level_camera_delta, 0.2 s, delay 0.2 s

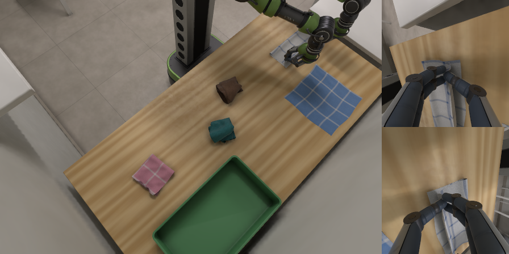R 471 929 672, -29 87 40, -51 -49 70, 0, tips 0 -6 144, 12 2 146, -12 3 147. L 637 929 812, -23 87 43, 41 49 -77, 0, tips 0 5 145, 12 -7 147, -12 -6 147. Base. Camera 1750, 1 94 33, 100 -1 0

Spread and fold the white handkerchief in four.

R502507498500500500500t500523486i500481489m500479489 L502507498501500501501t500475485i500521489m500522488 B500500500
